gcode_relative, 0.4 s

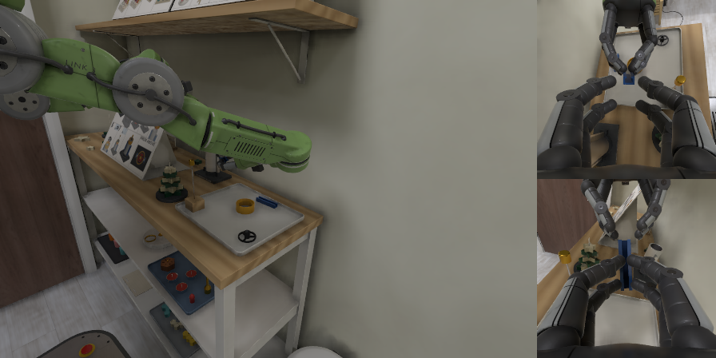R 521 -157 160, 7 96 -27, 97 0 26, 1, tips 18 -8 146, 18 8 147, -18 13 146, -18 -14 146. L 512 -92 197, 19 -69 -70, -97 0 -26, 27, tips 18 22 147, 18 -21 147, -18 -21 147, -18 21 147. Base. Camera 19 -691 403, 74 54 -40, 61 -79 7

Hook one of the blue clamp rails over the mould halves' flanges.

T1 G91 G1 X0.4 Y-0.2 Z-0.2 A0.0 B0.0 C0.0 S0.1
T2 G91 G1 X2.1 Y-9.1 Z-15.0 A1.7 B-0.6 C1.2 S27.2
